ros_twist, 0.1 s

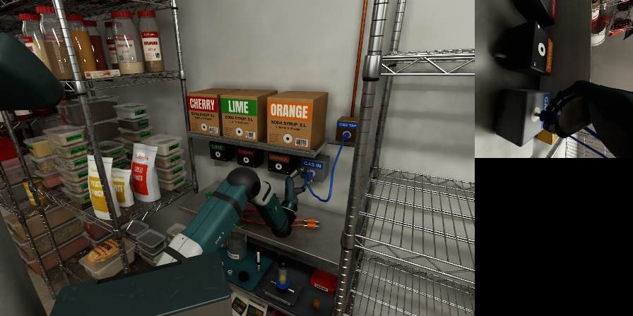R 443 -585 1040, 11 -94 31, 48 33 81, 14, tips 14 32 124, 24 61 125, 7 61 125. Base. Camera -400 -65 1513, 90 -24 -37, -28 -96 -4

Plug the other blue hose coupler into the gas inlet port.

twist: {linear: {x: -0.018, y: 0.020, z: 0.022}, angular: {x: 0.00, y: 0.00, z: 0.00}}
gripper: {position: 0.001}
thumb: {thumb_x: 0.000, thumb_y: 0.000, thumb_z: 0.000}
index: {index_x: 0.000, index_y: 0.000, index_z: 0.000}
middle: {middle_x: 0.000, middle_y: 0.000, middle_z: 0.000}
cmd_vel: {linear: {x: 0.000, y: 0.000}, angular: {z: 0.00}}
